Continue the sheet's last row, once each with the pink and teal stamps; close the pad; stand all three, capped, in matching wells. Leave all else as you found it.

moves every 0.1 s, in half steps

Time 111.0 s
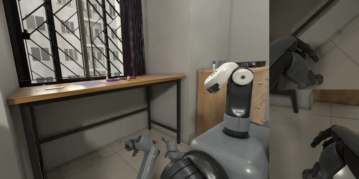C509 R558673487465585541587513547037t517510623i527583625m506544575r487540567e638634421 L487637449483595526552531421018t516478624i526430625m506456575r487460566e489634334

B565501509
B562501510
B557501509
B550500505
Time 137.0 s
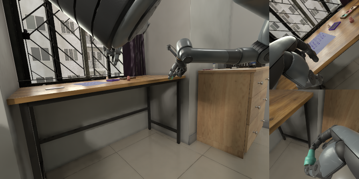C509 R557513457454581536571510570020t517520623i525569624m506545564r486543557e648488403 L476488404483594529547534419018t517478624i526430625m506456575r487460566e496479284

R413456466502474504500e453496519 L457498461
R413456466502474504500e449494520 L470498472500502500500
R418460468500474504500e449494518 L483498485
R426462471502476502500e453492515
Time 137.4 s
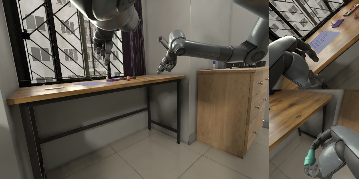C509 R538504449446580527556510582020t517520623i525569624m506545564r486543557e637487407 L469488398483594530546534418018t517478624i526430625m506456575r487460566e496475277

R440468476502482502500e461492511 L500500500
R455478481500486502500e470492508
R477488492
R494494498
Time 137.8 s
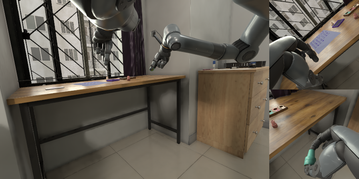C509 R528499445443579522547510588020t517520623i525569624m506545564r486543557e630485409 L469488398483594530546534418018t517478624i526430625m506456575r487460566e496475277

hold
Ri499489498
hold
Ri499488497
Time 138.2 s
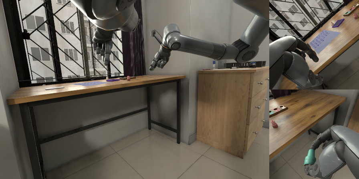C509 R528498445443579522547510588020t517521623i526569625m506545564r486543557e630485409 L469488398483594530546534418018t517478624i526430625m506456575r487460566e496475277

hold
B502500498
B504500496
B506500494
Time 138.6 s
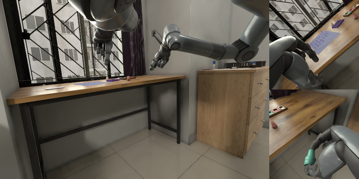C509 R528498446443579522547510587020t517521623i526569625m506545564r486543557e630485410 L469488399484594530546534418018t517478624i526430625m506456575r487460566e495475278

B507500492
B508500491
B509500490
B509500490
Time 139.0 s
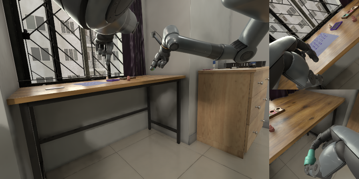C509 R530498451443579524550510586020t517521623i526569625m506545564r486543557e630485412 L469488406484594531543534417018t517478624i526430625m506456575r487460566e492475283

B510500489
B510500489
B510500490
B510500490
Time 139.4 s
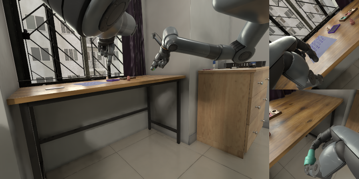C509 R532498457444579525553510585020t517521623i526569625m506545564r486543557e631485414 L469488414485594531541534415018t517478624i526430625m506456575r487460566e489475290

B509500491
B508500491
B507500493
B506500494
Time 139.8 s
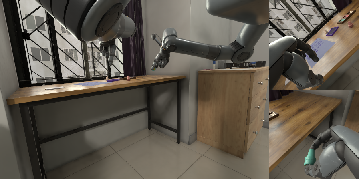C509 R533498461445579527554510583020t517521623i526569625m506545564r486543557e631485417 L470488419486594531539534414018t517478624i526430625m506456575r487460566e486475296

B504500496
hold
hold
B501500499
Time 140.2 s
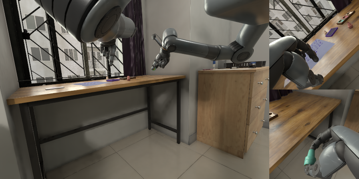C509 R534498463445579527555510583020t517521623i526569625m506545564r486543557e631485417 L470488421486594531538534414018t517478624i526430625m506456575r487460566e485475298

B503500498
B504500496
B506500494
B507500492
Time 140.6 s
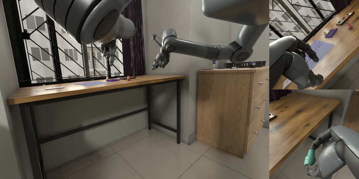C509 R535498465445579528556510582020t517521623i526569625m506545564r486543557e632485418 L470488425487594532537534414018t517478624i526430625m506456575r487460566e484475301

R500500500 B508500491
B509500490
B510500490
B510500490
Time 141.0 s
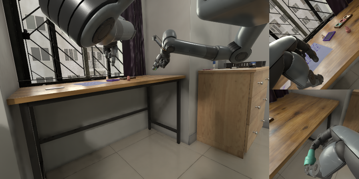C509 R537499471446579529559510580020t517521623i526569625m506545564r486543557e632485421 L471488432488594532534534413018t517478624i526430625m506456575r487460566e481475307

B510500490
B510500489
B509500490
B509500491
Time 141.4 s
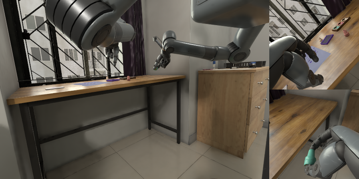C509 R539499475447579531561510579020t517521623i526569625m506545564r486543557e633485423 L472488439489594532532534412018t517478624i526430625m506456575r487460566e479475315

B508500492
B507500493
B505500495
B504500496
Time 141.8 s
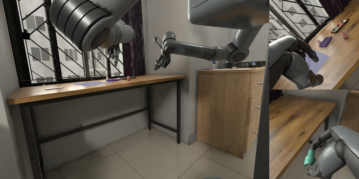C509 R541499479448579532563510577020t517521623i526569625m506545564r486543557e634485425 L473488444489594533530534411018t517478624i526430625m506456575r487460566e477475320

hold
hold
B501500499
B503500498
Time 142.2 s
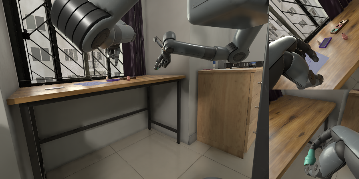C509 R541498480448579532563510577020t517521623i526569625m506545564r486543557e634485425 L474488445489594533529534411018t517478624i526430625m506456575r487460566e477475321

B505500496
B506500494
B507500492
B508500490
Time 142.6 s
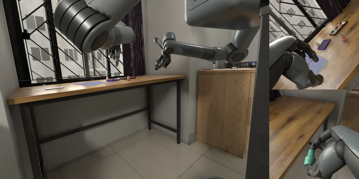C509 R543498484448579533564510576020t517521623i526569625m506545564r486543557e634485427 L474488450490594533528534410018t517478624i526430625m506456575r487460566e475475325

B509500490
B510500490
B510500490
B510500489
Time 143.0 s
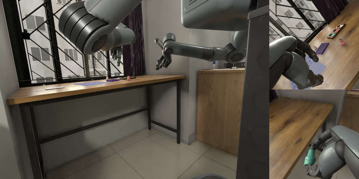C509 R545499489450579535567510574020t517521623i526569625m506545564r486543557e635485429 L476488458491594533525534409018t517478624i526430625m506456575r487460566e473475332

B510500489
B509500490
B508500491
B508500493
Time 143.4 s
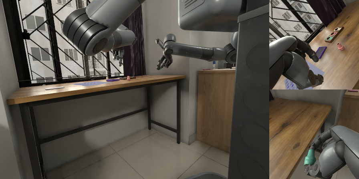C509 R548499494451579536569510572020t517521623i526569625m506545564r486543557e636485431 L478488464492594533522534409018t517478624i526430625m506456575r487460566e472475340

B507500494
B505500495
B503500496
hold
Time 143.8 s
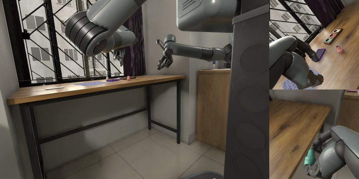C509 R550499496451579537570510571020t517521623i526569625m506545564r486543557e637485433 L479488468493594533521534408018t517478624i526430625m506456575r487460566e471475344

hold
B502500498
B505500496
B508500493
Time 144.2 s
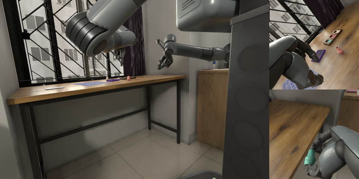C509 R550498497451579538570510570020t517521623i526569625m506545564r486543557e637485433 L480488470493594534520534408018t517478624i526430625m506456575r487460566e470475345

B509500491
B509500489
B509500490
B508500491
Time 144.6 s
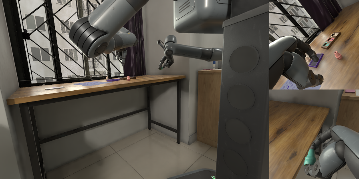C509 R553498502453579539572510568020t517521623i526569625m506545564r486543557e638485435 L482488477494594534517534408018t517478624i526430625m506456575r487460566e469475352

B506500493
B504500495
B503500499
B508500505
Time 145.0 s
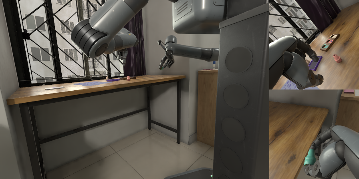C509 R555498504453579539573510567020t517521623i526569625m506545564r486543557e639485437 L483488480494594534516534408018t517478624i526430625m506456575r487460566e468475356

B520500513
B534501523
B546501530
R494506506 L494506506 B554502534
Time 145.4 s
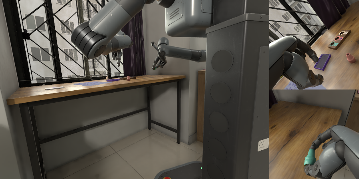C509 R540498518450579536568510572020t517521623i526569625m506545564r486543557e631485453 L470488488492594533523534409018t517478624i526430625m506456575r487460566e465475362

B558502535
B557502534
B551501530
R502498498 B542501525
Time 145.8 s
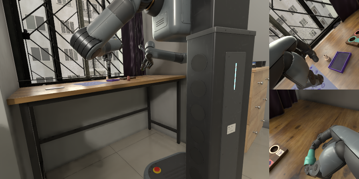C509 R517499536447579531561510579020t517521623i526569625m506545564r486543557e613485481 L451488499489594532532534412018t517478624i526430625m506456575r487460566e459475374

B529500518
R504496496 L504496496 B514500509
hold
hold
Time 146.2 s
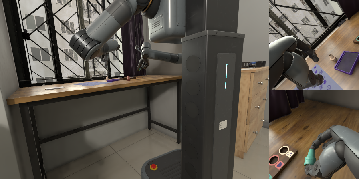C509 R512499540446579529559510580020t517521623i526569625m506545564r486543557e607485490 L446488501488594532534534412018t517478624i526430625m506456575r487460566e456475378

hold
hold
hold
hold
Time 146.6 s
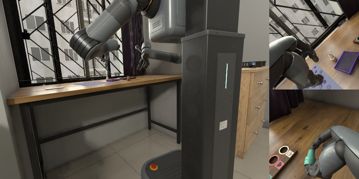C509 R512499540446579529559510580020t517521623i526569625m506545564r486543557e608485490 L446488501488594532534534413018t517478624i526430625m506456575r487460566e456475377

L502498498
hold
hold
hold
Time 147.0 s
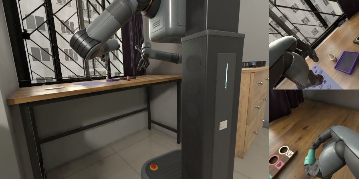C509 R512499539446579529559510580020t517521623i526569625m506545564r486543557e608485490 L446488501488594532534534413018t517478624i526430625m506456575r487460566e456475377

hold
Rt502513498
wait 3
R502524502
R504548504
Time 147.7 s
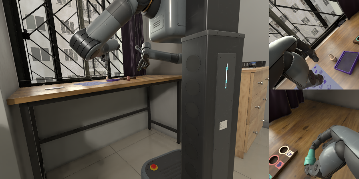C509 R512501540446579529559510580020t517521623i525569625m506545564r486543557e608485489 L446488501488594532534534413018t517478624i526430625m506456575r487460566e456475377

R504560504
R504560504e513506491
R504550502e512502495
R504534502
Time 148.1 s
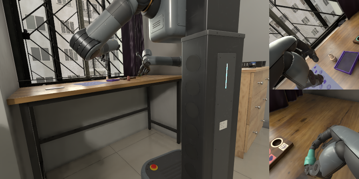C509 R513513540446579529559510580020t517521623i525569625m506545564r486543557e610487487 L446488501488594532534534413018t517478624i526430625m506456575r487460566e456475377

R502518502
hold
hold
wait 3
R500500498
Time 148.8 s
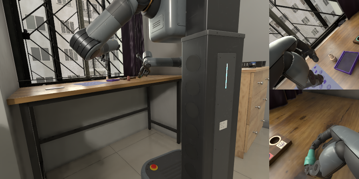C509 R513515541446579529559510580020t517521623i525569625m506545564r486543557e611487487 L446488501488594532534534413018t517478624i526430625m506456575r487460566e456475377

R500504498
R500506498
R500506500
R500506500
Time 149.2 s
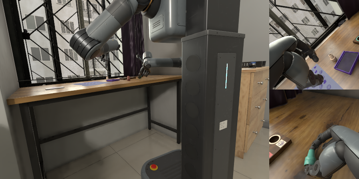C509 R513516541446579529559510580020t517521623i525569625m506545564r486543557e611487486 L446488501488594532534534413018t517478624i526430625m506456575r487460566e456475377

R500508500
R500508500
R500506500
R500508500
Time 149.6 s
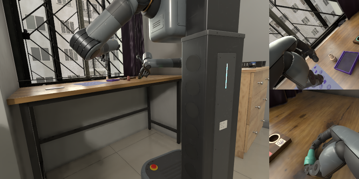C509 R513518541446579529559510580020t517521623i526569625m506545564r486543557e611487486 L446488501488594532534534413018t517478624i526430625m506456575r487460566e456475377

R500500500
hold
hold
hold
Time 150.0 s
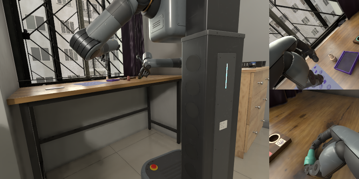C509 R513517541446579529559510580020t517521623i526569625m506545564r486543557e611488486 L446488501488594532534534413018t517478624i526430625m506456575r487460566e456475377

hold
hold
hold
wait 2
Rt501507499i499493499
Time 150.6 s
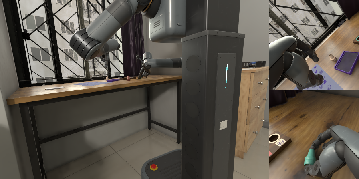C509 R513517540446579529559510580020t517521623i525569625m506545564r486543557e611488486 L446488501488594532534534413018t517478624i526430625m506456575r487460566e456475377

Rt500501500i500499500
Rt500499500i500501500
Rt500498500i500501500
Rt500498500i500502500
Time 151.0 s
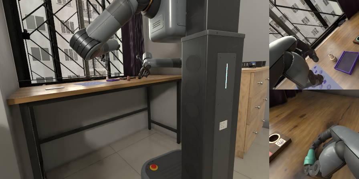C509 R513517541446579529559510580023t517519624i526571625m506545564r486543557e611488486 L446488501488594532534534413018t517478624i526430625m506456575r487460566e456475377

Rt500497500i500502500
Rt500493500i501509500m500499504r500499503
Rt500495500i501507500m500500506r500499505
Rt500497500m500500506r500499505
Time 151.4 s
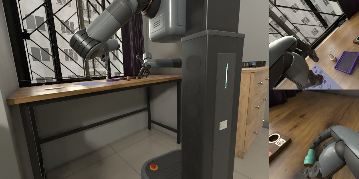C509 R513518541446579529559510580031t517513624i526578625m506544567r487542559e611488486 L446488501488594532534534413018t517478624i526430625m506456575r487460566e456475377

Rm500500506r500499505
Rm500499505r500499505
Rm500499504r500499504
Rr500499503
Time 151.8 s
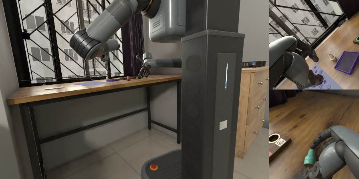C509 R513518541446579529559510580032t517513624i526579625m506544573r487541565e611488486 L446488501488594532534534413018t517478624i526430625m506456575r487460566e456475377

Rt500501500
Rm500500501
R502490500i500498500
R502470500t500506500i499494499m500500499r500500499
R500462502498492500500t500502500i500498500m500501500r500501500
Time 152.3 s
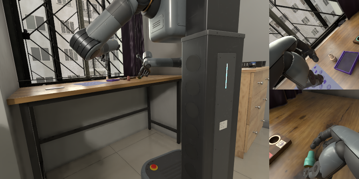C509 R513515541446579529559510580029t517514624i526577625m506544575r487540567e611487486 L446488501488594532534534413018t517478624i526430625m506456575r487460566e456475377

R498472502496478502500m500500501r500500501
R500482504498468504500i500502500m500500501r500500501
R502490504498464504500e547480517
R502494504498462502500e547476519
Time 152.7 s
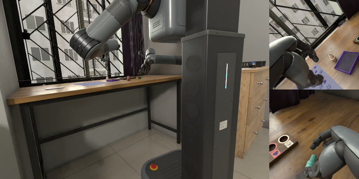C509 R513510541440578516540513591028t517516624i526577625m506544575r487540567e618484489 L446488501488594532534534413018t517478624i526430625m506456575r487460566e456475377

R500494504498462502500
R500496504496464502500
R500498504496464502500
R500498504498464504500e534470522
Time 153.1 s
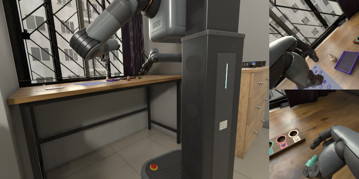C509 R513509541437578497513515598028t517516624i526577625m506544575r487540567e626479492 L446488501488594532534534413018t517478624i526430625m506456575r487460566e456475377

R498496506498464504500
R498496506496464504500
R498496504496464502500
R498498504498462502500
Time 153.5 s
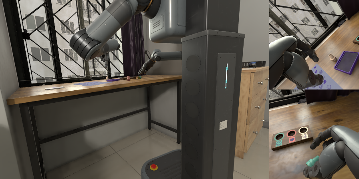C509 R512509541439576478485516598028t517516624i526577625m506544575r487540567e632472498 L446488501488594532534534413018t517478624i526430625m506456575r487460566e456475377

R498498504498462502500
R498498504498464502500
R498498504496464502500e502448534
R498498504496464502500
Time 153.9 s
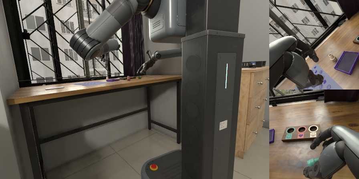C509 R512508541446575461458517589028t517516624i526577625m506544575r487540567e633462505 L446488501488594532534534413018t517478624i526430625m506456575r487460566e456475377

R498498504498464502500
R498500502498464502500
R498498504496464502500
R496498502496464502500
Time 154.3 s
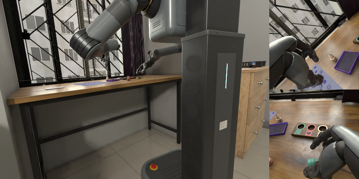C509 R512508542458573446436518575028t517516624i526577625m506544575r487540567e629454511 L446488501488594532534534413018t517478624i526430625m506456575r487460566e456475377

R494498500498462504500
R496498498498468504500
hold
hold
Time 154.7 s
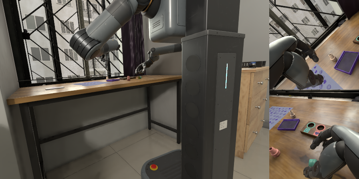C509 R511508541468571438421517560028t517516624i526577625m506544575r487540567e623454512 L446488501488594532534534413018t517478624i526430625m506456575r487460566e456475377

hold
hold
R500524498
R502548498
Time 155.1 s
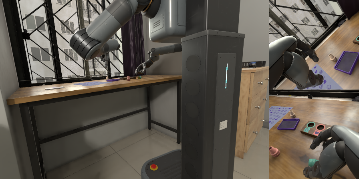C509 R511510541468572438421517560028t517516624i526577625m506544575r487540567e623455512 L446488501488594532534534413018t517478624i526430625m506456575r487460566e456475377

R502550498
R500536500
R500520498
hold
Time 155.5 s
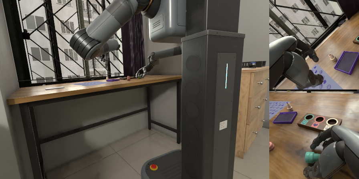C509 R511518541468571438421517560028t517516624i526577625m506544575r487540567e621459511 L446488501488594532534534413018t517478624i526430625m506456575r487460566e456475377

hold
hold
Rt500505500i500495500
hold
Rt500505500i500495500
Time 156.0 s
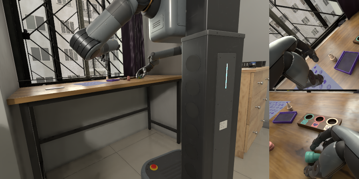C509 R511518541468572438422517560023t517519624i526573625m506544575r487540567e621459511 L446488501488594532534534413018t517478624i526430625m506456575r487460566e456475377

Rt500504500i500495500
Rt500504500i500495500
Rt500504500i500495500
Rt500504500i500495500
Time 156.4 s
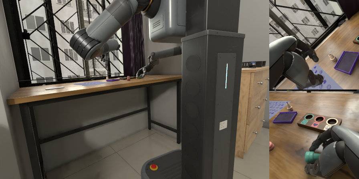C509 R511518541468572438422517560016t517523624i525568625m506544575r487540567e621459511 L446488501488594532534534413018t517478624i526430625m506456575r487460566e456475377

Rt500505500i500495500
Rt500505500i500495500
R500498500t500501500i500499500
R500492500t501506498i500494498m500500498r500500498
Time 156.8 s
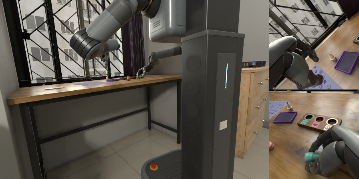C509 R511518541468572438422517560012t517526624i525565625m506544575r487540567e621459511 L446488501488594532534534413018t517478624i526430625m506456575r487460566e456475377

R500484500502500498500t501512497i499488496m500500497r500500497
R498476498510500493500t502516496i499485495m500500497e507476512
R498474496515502489500m500500497r500500497e511468513
R498480496523502484500t503516496i499485495m500500497r500500497
